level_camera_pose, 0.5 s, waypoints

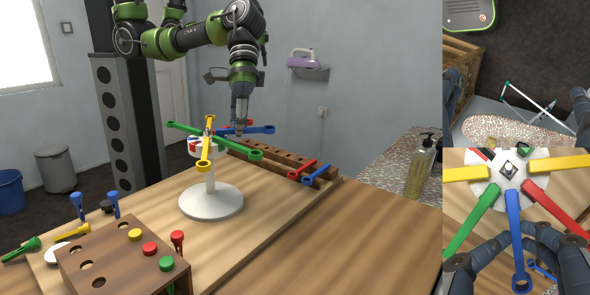R 34 227 620, -7 100 7, 2 -7 100, 6, tips 0 -12 144, 12 11 146, -12 11 146. L 169 189 1355, 0 100 0, 51 0 86, 126, tips 0 75 145, 12 -74 147, -12 -74 147. Base. Camera 449, -1 41 91, 100 3 0
R509557405493600507502493600006t500500500i500500500m500500500 L542547589500600500551500586126t500500500i500500500m500500500 B500500500

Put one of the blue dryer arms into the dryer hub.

R508560405495600507502493600000t500518492i500484492m500484493
